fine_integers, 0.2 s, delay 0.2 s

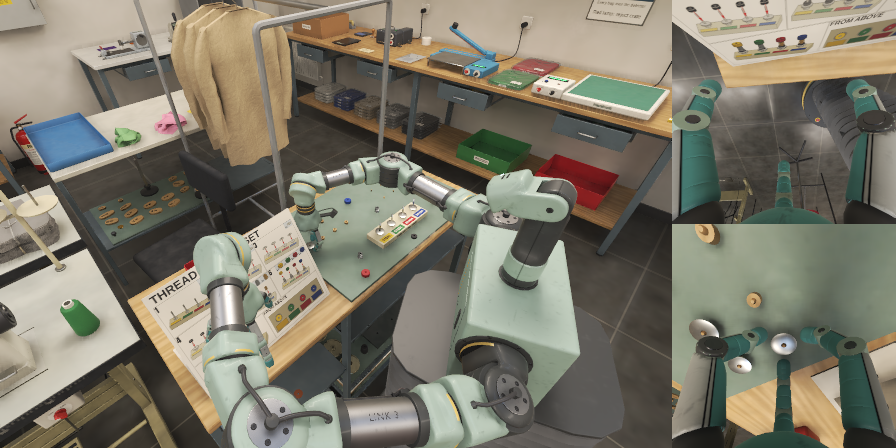R 594 -239 832, 0 0 -100, -9 100 0, 44, tips 0 -30 147, 26 15 147, -26 14 146. L 516 214 1006, 0 0 -100, 0 -100 0, 142, tips 0 82 147, 71 -41 147, -71 -41 147. Base. Camera 181 517 1664, 29 -70 -66, -93 -36 -3
59428,-23858,83219,1418,-31377,5,4361,0,-3007,14680,2580,1473,14694,-2589,1443,14628,51636,21389,100586,-31412,-10,31,14210,0,8200,14657,7109,-4105,14653,-7109,-4105,14653,0,0,0

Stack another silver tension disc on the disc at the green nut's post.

59477,-23891,82805,1721,-31362,0,2625,0,-1955,14689,1839,1040,14700,-1759,1040,14717,51628,21393,100591,-31418,-10,38,14210,0,8202,14656,7109,-4105,14653,-7109,-4105,14653,2,7,3
